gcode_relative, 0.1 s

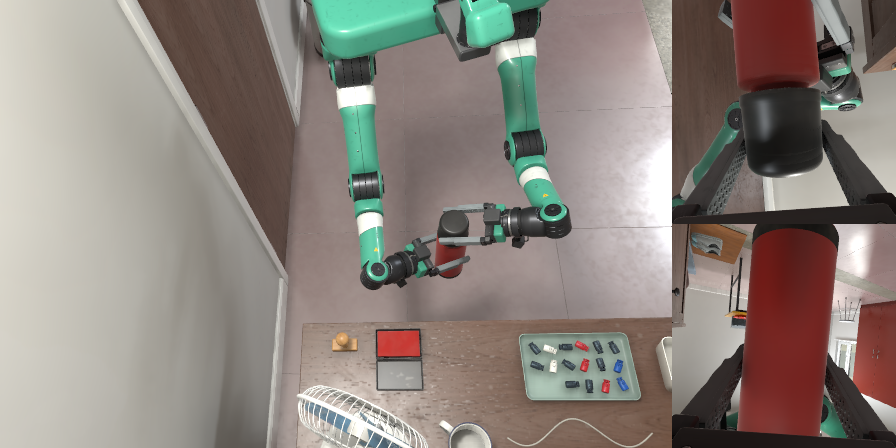R 375 -53 3, -18 94 -29, -98 -19 0, 74. L 371 -85 131, -41 -85 -34, 90 -43 0, 72. Base. Camera 926 -340 1293, -48 0 -88, 24 96 -13

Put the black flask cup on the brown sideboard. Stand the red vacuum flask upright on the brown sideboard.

T1 G91 G1 X-0.1 Y0.4 Z-0.2 A-0.1 B0.0 C-0.5 S63.8
T2 G91 G1 X0.3 Y0.2 Z0.2 A0.0 B0.0 C0.5 S62.0
